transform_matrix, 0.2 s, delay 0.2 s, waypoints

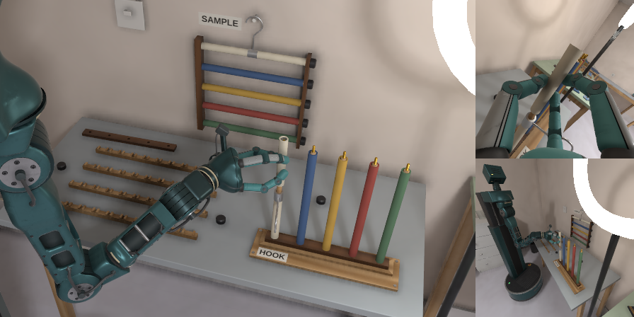R 581 79 993, 100 -8 1, -8 -100 0, 25, tips 0 -20 155, 18 10 154, -18 11 154. Base. Camera 220 -746 1759, 23 73 -64, 96 -29 2
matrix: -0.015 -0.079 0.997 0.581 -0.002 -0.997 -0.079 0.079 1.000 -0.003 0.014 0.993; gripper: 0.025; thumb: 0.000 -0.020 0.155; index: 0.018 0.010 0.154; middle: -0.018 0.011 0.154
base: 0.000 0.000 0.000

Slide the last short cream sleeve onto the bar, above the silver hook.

matrix: -0.014 -0.116 0.993 0.581 -0.001 -0.993 -0.116 0.079 1.000 -0.003 0.014 0.971; gripper: 0.010; thumb: 0.000 -0.006 0.149; index: 0.010 0.006 0.151; middle: -0.011 0.006 0.151
